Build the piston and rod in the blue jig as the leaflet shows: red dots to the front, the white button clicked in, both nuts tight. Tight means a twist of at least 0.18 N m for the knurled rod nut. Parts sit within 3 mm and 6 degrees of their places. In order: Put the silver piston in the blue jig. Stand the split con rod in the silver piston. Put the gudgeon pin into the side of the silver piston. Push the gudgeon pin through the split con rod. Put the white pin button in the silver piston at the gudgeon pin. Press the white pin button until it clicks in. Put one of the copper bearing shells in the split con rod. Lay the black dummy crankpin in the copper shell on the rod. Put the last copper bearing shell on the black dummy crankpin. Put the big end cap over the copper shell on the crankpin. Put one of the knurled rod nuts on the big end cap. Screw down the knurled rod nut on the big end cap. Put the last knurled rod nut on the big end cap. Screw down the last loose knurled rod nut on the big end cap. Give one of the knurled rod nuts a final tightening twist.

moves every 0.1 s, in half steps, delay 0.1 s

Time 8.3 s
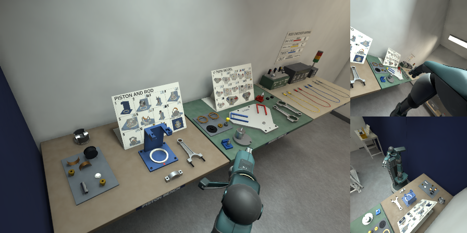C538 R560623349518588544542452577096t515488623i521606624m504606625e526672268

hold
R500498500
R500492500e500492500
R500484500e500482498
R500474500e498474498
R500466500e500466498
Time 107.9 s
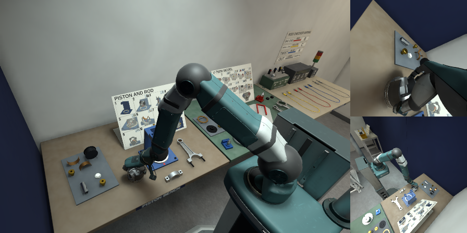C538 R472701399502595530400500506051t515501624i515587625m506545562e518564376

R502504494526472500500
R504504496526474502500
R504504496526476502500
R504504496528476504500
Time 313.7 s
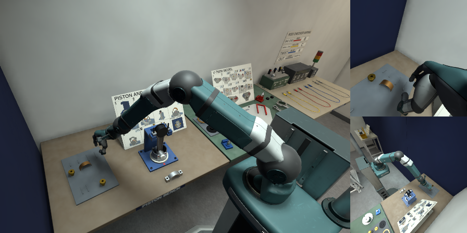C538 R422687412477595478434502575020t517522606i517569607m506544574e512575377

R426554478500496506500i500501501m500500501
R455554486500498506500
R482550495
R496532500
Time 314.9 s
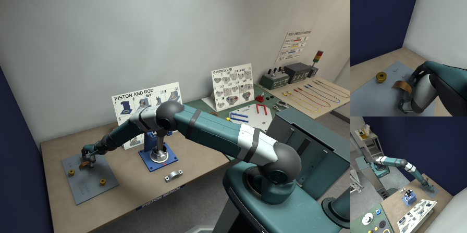C538 R411706409474594477433500574019t517524606i517570608m506544574e506598376

hold
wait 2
Rt501504500i501495500
hold
Ri500495500
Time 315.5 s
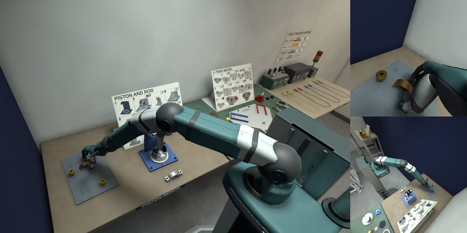C538 R411707409474594477433500574015t517526606i518568608m506544574e506599376

Rt500502500i500495500
Rt500502500i500495500
Rt500502500i501495500
Rt500503500i500495500
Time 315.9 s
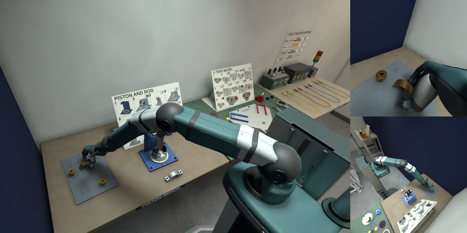C538 R411707409474594477433500574009t517529606i518562608m506544574e506598376

Rt500499500i500499500
Rt500502499i500498498m500500498
Rm500500497
Rt501504498i501496498m500500497
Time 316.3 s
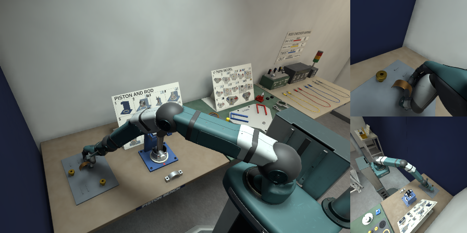C538 R411707409474594477433500574008t517530606i518560608m506544573e506598376

Rt500503499m500500497
Rm500500497
Rm500500497
Rm500500497
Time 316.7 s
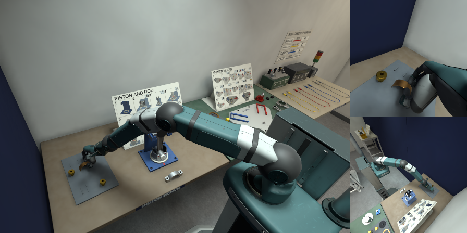C538 R412706409474594477433500574006t518531606i518561608m506544569e506598376

R500504500
Rm500500497
R500496500
R500482500
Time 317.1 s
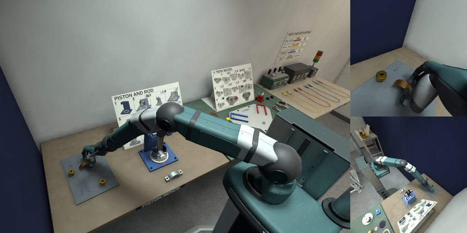C538 R412706409474594477433500574006t518531606i518561608m506544565e506598376

R504458500
R512436501
R528424502500502500500
R550422502500504498500
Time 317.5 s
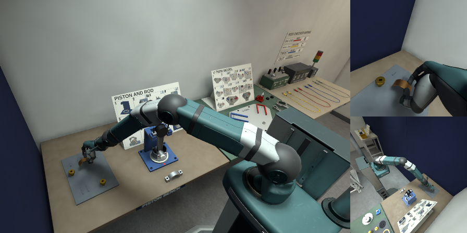C538 R414695409473594477434499575006t518531606i518561608m506544565e508586376

R566424501500504498500
R574428502500506498500
R578432502500506498500
R580434502500506498500
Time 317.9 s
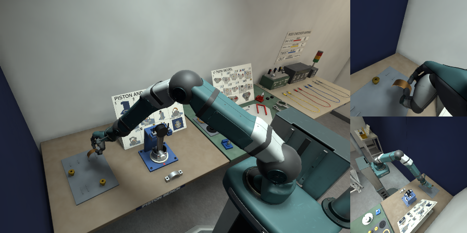C538 R429679410472594478437499577006t518531606i518560608m506544565e517565376

R578432502500506498500
R578432504498508498500
R576430504498508498500
R576430502500506498500
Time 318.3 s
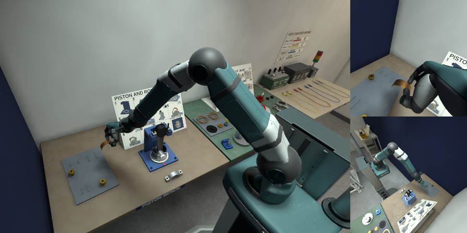C538 R446665411471594480441499581006t518531606i518560608m506544565e529548373

R574428502500506498500
R574428502500508498500
R568432503500508498500
R558442503500506498500
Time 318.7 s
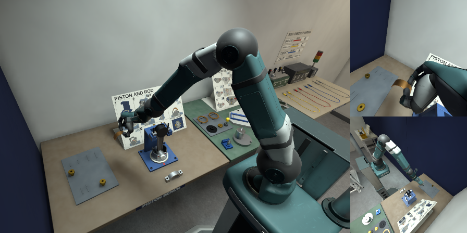C538 R461650411470594482445499584006t518531606i518560608m506544565e544535368

R540460503500504498500
R520480502
hold
hold
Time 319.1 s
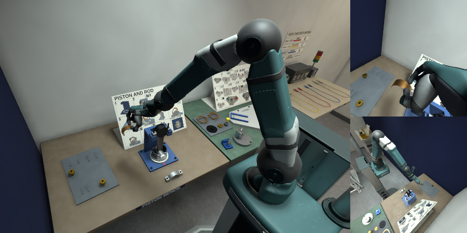C538 R466644411470594482447499585006t518531606i518560608m506544565e550531366

hold
B496500500
B484500500
B468500500
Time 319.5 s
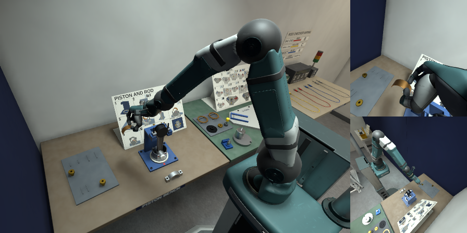C538 R468645412471594482447499585006t518531606i518560608m506544565e552531367

B455500501
B447500501
B447500501
B452500500
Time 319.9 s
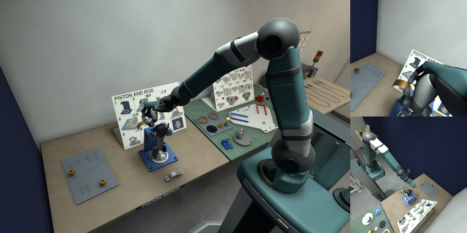C538 R486644424471594482446499584006t518531606i518560608m506544565e569531378

B464500500
B480500500
hold
hold
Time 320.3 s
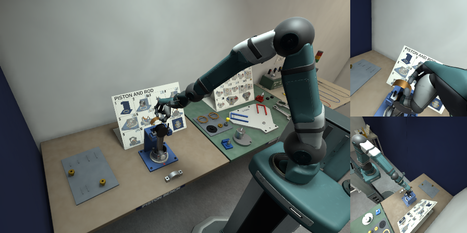C538 R495644429471594482446499584006t518531606i518560608m506544565e578531383

hold
hold
hold
hold
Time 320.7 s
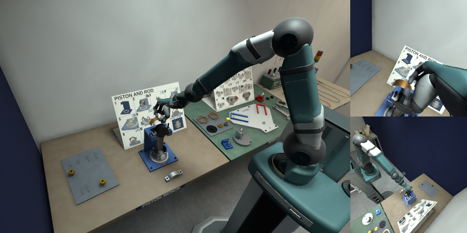C538 R495644429471594482446499584006t518531606i518560608m506544565e578531383

R500500500
R515498509500500496500
R529496518501500490500
R531504519499500490500
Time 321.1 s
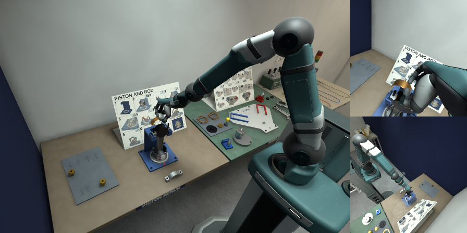C538 R497644431474595482446501584006t518531606i518560608m506544565e579530383

R523514514499500492500
R513522509
R506524504500500498500
R502518502
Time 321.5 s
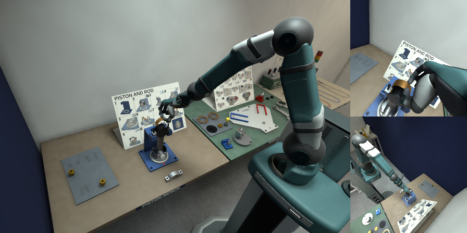C538 R501648432478596482447504584006t518531606i518560608m506544565e578532385

hold
hold
hold
R500508500
R500518500498500498500
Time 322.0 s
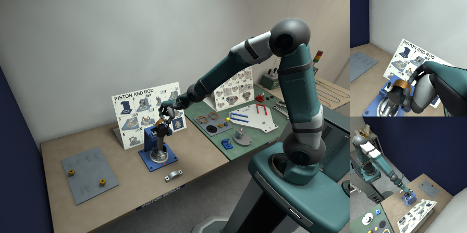C538 R501649433478596482447503584006t518531606i518560608m506544565e577532386

R500524500
R500522502
R500520500
R500518500
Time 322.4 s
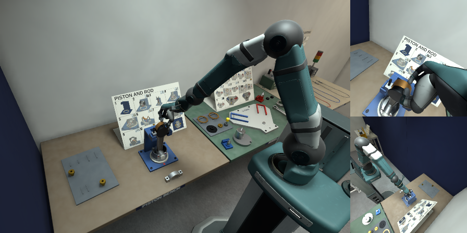C538 R501654433479596481447505584006t518531606i518560608m506544565e574534388

R500516500
R500512500
R500506500
hold
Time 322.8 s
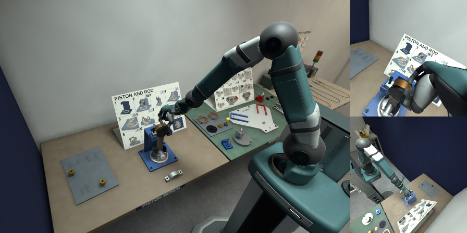C538 R501657433478596481447504584006t518531606i518560607m506544565e573535389

Rt500502498i500497500
hold
Rt500501499i500498500
Ri500499500
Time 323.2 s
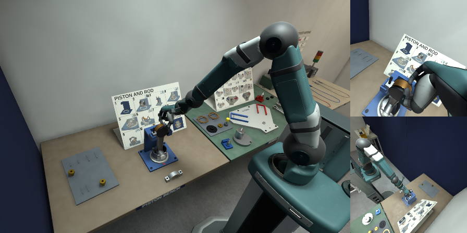C538 R501656433478596481447504584006t518531606i518560608m506544565e573535389

Rt500499500i500501499
Rt500496501i500503499
Rt500494501i500505500
Rt499491501i499511501m500499504
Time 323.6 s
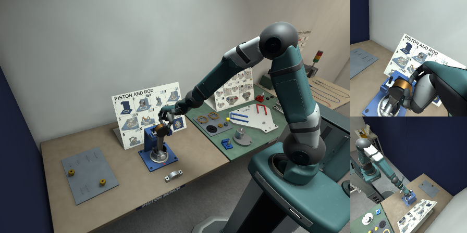C538 R501657433478596481447504584010t518528607i518563607m506544565e573535389

Rt499491501i499511501m500500506
R500502500t499493500i498509501m500500506
Rt499499499i499501500m500500505
Rt500502499i500498500
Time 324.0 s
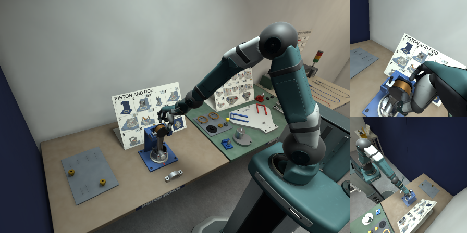C538 R501657433479596481447505584024t517520607i516573608m506543572e573536389

Rt500503500m500500502
Ri500498500
R500496500i500499500
R500480500
R500466500
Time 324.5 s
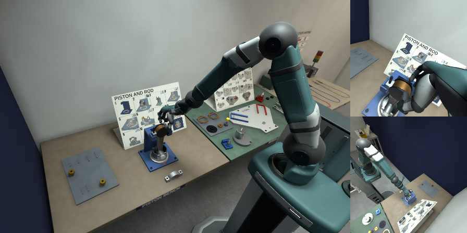C538 R501656433479596481447505584019t517523607i517571608m506543574e574535388

R502472498
hold
R500500500
hold
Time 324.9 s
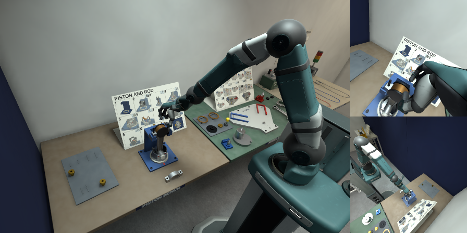C538 R501652433478596481447504584019t516523607i517571608m506543574e576533387

hold
R500500500t501498503i500504506m500500504
Rt501489513i500514515m499503521
Rt500477517i501527516m498524542
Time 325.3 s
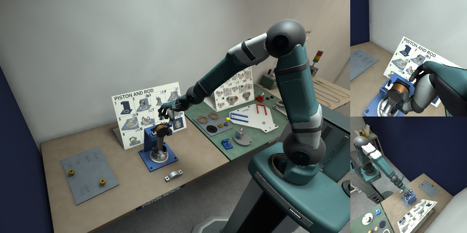C538 R501652433478596481447505584022t517522609i517574612m506543577e576533387

Rt499470511i504528508m498555543
Rt500478503i505517501m499552526
Rt499489499i503507499m500537507
Rt498495499m500517500
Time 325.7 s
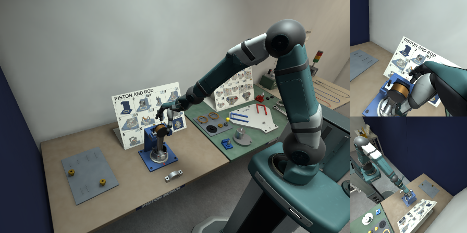C538 R501652433479596481447505584094t517491624i521605624m504595625e576533387

hold
hold
hold
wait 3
R513482487502500502500t500508501i500494501m500494500
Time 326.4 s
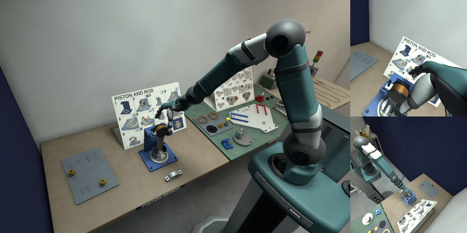C538 R501652433479596481447505584096t515488623i521606624m504607625e576533387

R526462474502498502500t500516501i500484501m500487500
R539446459504496504500t500515501i500485501m500487500
R544448447504496504500t500512500i500488500m500487500
R541480439502494502500t500513500i500488500m500487500
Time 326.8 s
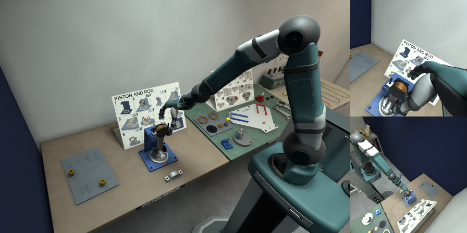C538 R507644427476596483445501584074t515503624i521590625m504593625e586526379

R533520438500490498500t500513500i500489500m500488500
R520558449498492496500t500512500i500489500m500488500
R509582465496496496500t500503500i500495500m500494500
R506592474496498498500t500502500i500496500m500495500
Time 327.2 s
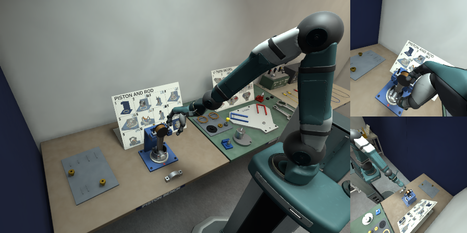C538 R513650415478596482441502581044t515518624i521576626m504578625e584527379

R510594477496500500500t500499500i500499500m500499500
R518594477498502504500t500504499i500496499m500499500
R522594478498504506500t500503500i500499500m500498500
R528590476498506506500t501506500i500496500
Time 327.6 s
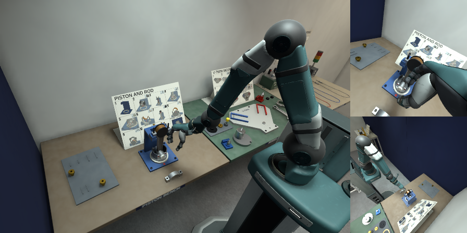C538 R516670410477595480441503581040t515519624i521573625m504575625e568538387

R534586477499506508500t500499500i500501500m500501500
R538580477501506510500t500499500m500499500
R536572479501506510500
R523560488499504508500
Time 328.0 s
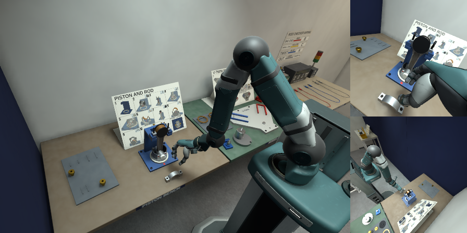C538 R523688406471594480445500583038t515520624i521573625m504574625e555553395

R508548497
R502528500
R500510500500500500500
hold
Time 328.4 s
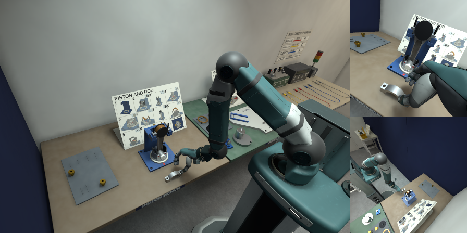C538 R525696405468593481446499584038t515520624i521573625m504573625e550561398

hold
R494514498
R491528493498500500500
R489532493498500500500
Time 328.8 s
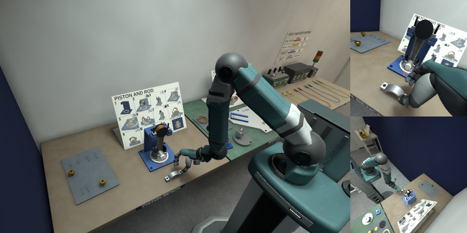C538 R524698404468593480446499584038t515520624i521573625m504573625e548564399

R491526493498500502500
R492520495
R494516496
R496510498
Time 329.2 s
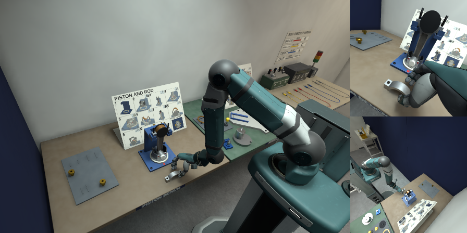C538 R522703403467592479446500584038t515520624i521573625m504573625e545569399

R498504500500500500500
R500500500
hold
Rt500505500i500496500m500496500
hold
